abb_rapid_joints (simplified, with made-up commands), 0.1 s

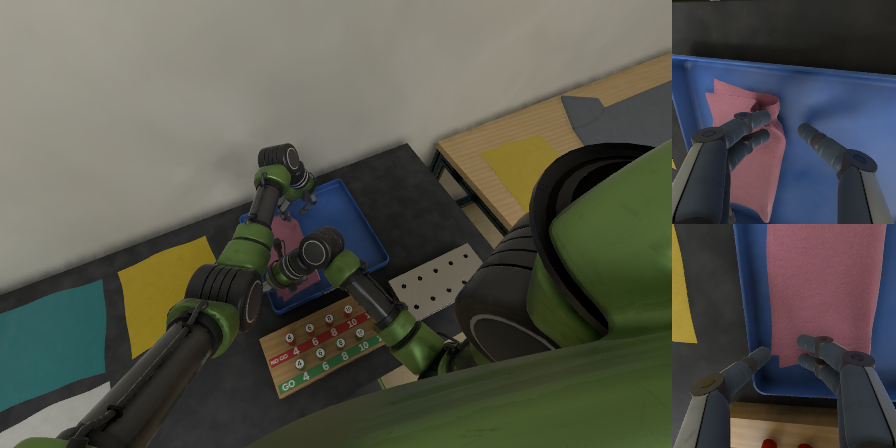R joints -19 -13 119 42 -79 106, 398 -24 45, 20 14 -97, 3 -99 -14, 29, tips 0 -23 145, 12 22 147, -12 23 147. L joints -34 41 47 21 -75 121, 594 -134 34, 0 26 -97, 0 -97 -26, 30, tips 0 24 145, 12 -23 146, -12 -23 147. Torso joints 691. Base. Camera 94 -30 821, 45 -22 -86, -43 -90 0
T_ROB_R: MoveAbsJ [-19.4,-13.4,118.5,42.0,-78.9,105.8], v10, fine, tool0;
T_ROB_R: g_MoveTo 28.9;
T_ROB_R: Set_thumb [0.0,-23.5,145.1];
T_ROB_R: Set_index [11.5,22.3,146.7];
T_ROB_R: Set_middle [-11.5,22.7,146.6];
T_ROB_L: MoveAbsJ [-33.9,41.2,47.3,21.3,-74.8,120.6], v10, fine, tool0;
T_ROB_L: g_MoveTo 29.8;
T_ROB_L: Set_thumb [0.0,24.0,145.5];
T_ROB_L: Set_index [11.5,-22.9,146.5];
T_ROB_L: Set_middle [-11.5,-22.9,146.8];
Set_torso [691.4];
Set_base [0.0,0.0,0.0];

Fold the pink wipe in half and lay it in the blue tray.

T_ROB_R: MoveAbsJ [-16.9,-9.7,117.7,42.5,-86.6,109.6], v150, fine, tool0;
T_ROB_R: g_MoveTo 29.4;
T_ROB_R: Set_thumb [0.0,-23.4,145.1];
T_ROB_R: Set_index [11.5,22.8,146.6];
T_ROB_R: Set_middle [-11.5,23.4,146.6];
T_ROB_L: MoveAbsJ [-33.9,41.2,49.5,21.1,-76.8,121.4], v100, fine, tool0;
T_ROB_L: g_MoveTo 29.7;
T_ROB_L: Set_thumb [0.0,24.1,145.9];
T_ROB_L: Set_index [11.5,-23.1,146.4];
T_ROB_L: Set_middle [-11.5,-22.6,146.7];
